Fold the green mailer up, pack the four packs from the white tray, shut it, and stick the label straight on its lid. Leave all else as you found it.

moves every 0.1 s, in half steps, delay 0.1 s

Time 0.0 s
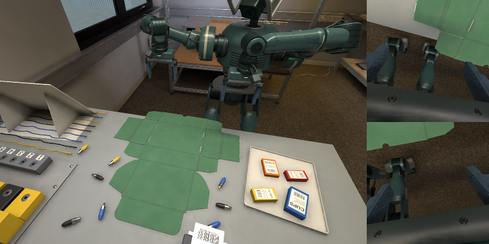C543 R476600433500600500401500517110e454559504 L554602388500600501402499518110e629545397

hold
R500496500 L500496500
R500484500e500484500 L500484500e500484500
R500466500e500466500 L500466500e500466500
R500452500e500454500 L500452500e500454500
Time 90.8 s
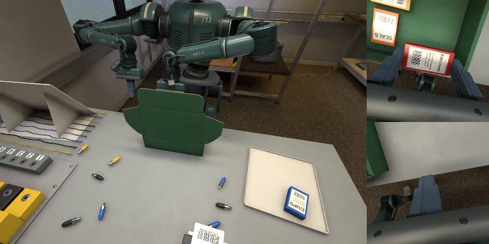C543 R441614415496597477402500519000e382560472 L488624392496597476402500519069e558548386

L498598498e484556498
L502572500e488538501
L500542500
L500518500
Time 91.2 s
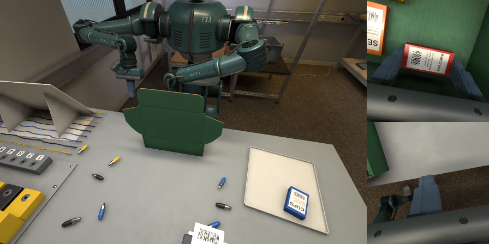C543 R441614415496597477402500519000e382560472 L487642392496597476402500519069e555557387

L500506500500500500510
hold
hold
hold
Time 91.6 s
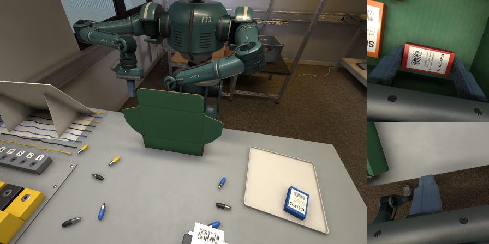C543 R441614415496597477402500519000e382560472 L487643392496597476402500519079e555557387

L500500500
hold
hold
hold
L502468504
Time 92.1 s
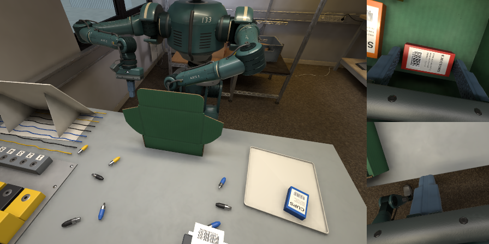C543 R441614415496597477402500519000e382560472 L487644392495597477402500519079e555557387

L505434509
L514404513e528438497
L527396509498502500503e538434500
L552412494498506500500e566440500
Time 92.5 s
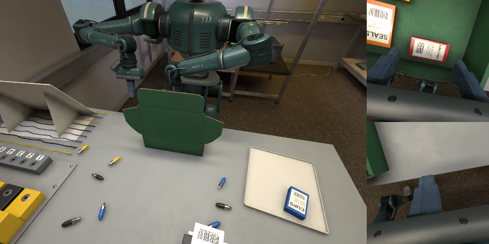C543 R441614415496597477402500519000e382559472 L491624394495597476402500520082e561547386

L578442481498508500500e591458504
L603462464498510500500e622472508
L618480456498512500500e637488519
L625490452496512500500e649492533
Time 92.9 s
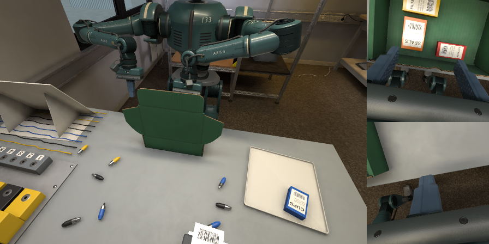C543 R441614415496597477402500519000e382560472 L509617388492597475404499527082e584540388

L631496449496512500500e647504550
L629498449496512500500e642510564
L633498445496514500500e636514579
L628500443496514498500
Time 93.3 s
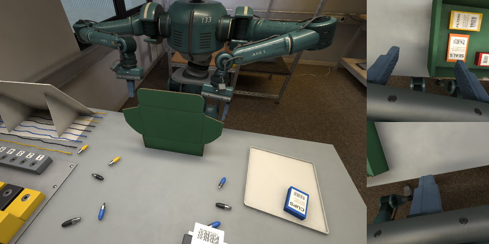C543 R441614415496597477402500519000e382560472 L537616377489596474407499536082e614542401

L624502436496512498500
L612510427496512500500
L607516415496512500500
L598522404496510498500e525512529
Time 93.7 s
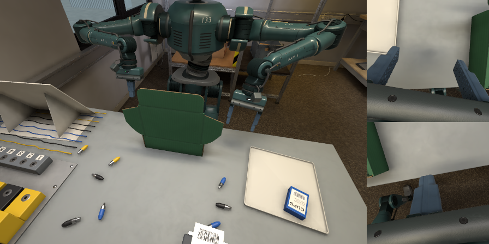C543 R441614415496597477402500519000e382560472 L561618363485595473410498544082e631548416

L589524397496510498500e505504506
L582528390496510498500
L580532386496510500500
L577532385496510500500
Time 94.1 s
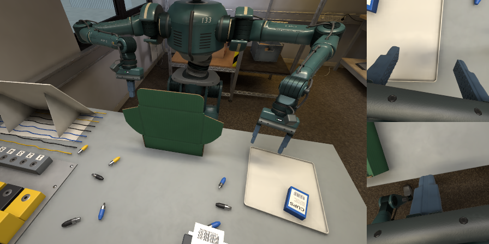C543 R441614415496597477402500519000e382560472 L579624341483595473414499551082e630550414

L576532387496510498500
L571530395496508498500
L564528406498508498500
L550522426498506500500
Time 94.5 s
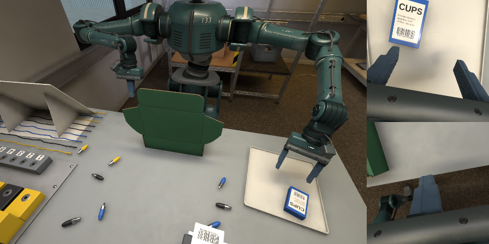C543 R441614415496597477402500519000e382560472 L594630319481594473417500556082e621555404

L524512459498504500500
hold
hold
hold
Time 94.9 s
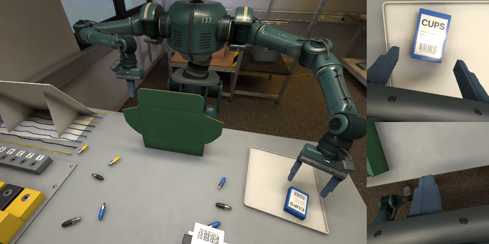C543 R441614415496597477402500519000e382560472 L597632314480594472418500558082e616558401

hold
L485522478500498500500
L473542461500496500500
L474548465
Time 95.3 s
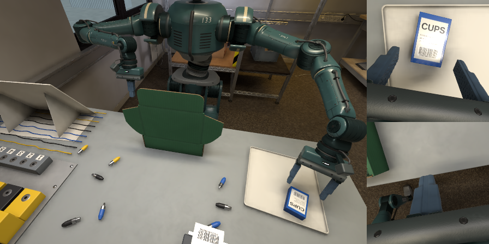C543 R441614415496597477402500519000e382560472 L595636310480594472418500557082e611562397

L486538481
L493530491
L495526493
L497518494
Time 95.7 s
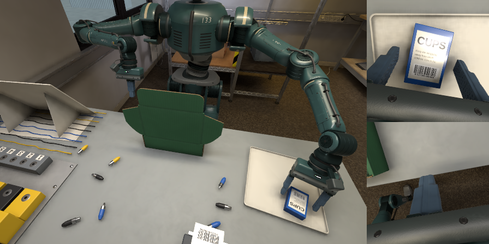C543 R441614415496597477402500519000e382560472 L592643307481594472417500556082e604567394

hold
hold
L500500500500500500466
hold
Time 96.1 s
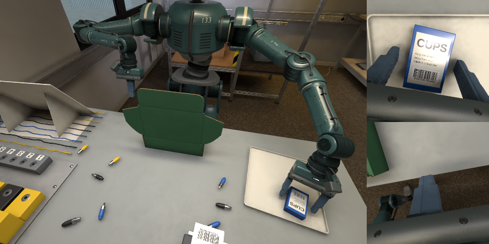C543 R441614415496597477402500519000e382560472 L592644307481594472417500556081e603568394

hold
hold
hold
hold
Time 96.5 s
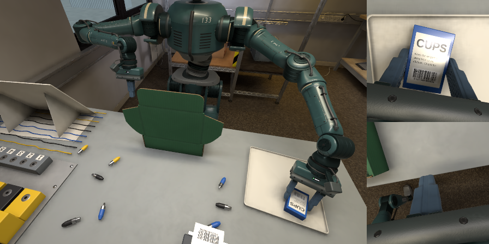C543 R441614415496597477402500519000e382560472 L592644307481594472417500556053e603568394

hold
L500500500500500500492
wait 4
L497452512e536456514
L493406529500498500500e568422529
Re500500500 L482400554500496500500e580416545
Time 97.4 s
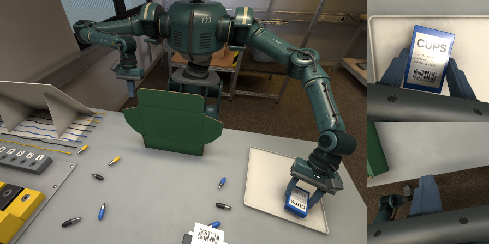C543 R441614415496597477402500519000e382560472 L592635309481594471417500556053e610560397

L466424574500494502500e577432556
L452450590502492502500
L445462601502490502500
L438472612502490500500
